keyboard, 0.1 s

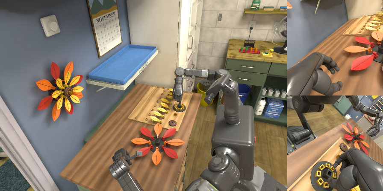R 219 849 1115, 0 100 0, -20 0 -98, 17, tips 15 24 124, 16 69 126, 6 44 74, -10 40 66, -21 39 59. L -138 856 621, 23 93 30, 45 17 -88, 26, tips 15 -26 124, 24 -68 126, 6 -67 125, -10 -40 66, -21 -39 60. Base. Camera 920, -4 57 82, 100 6 0

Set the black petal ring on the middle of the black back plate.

R> f3
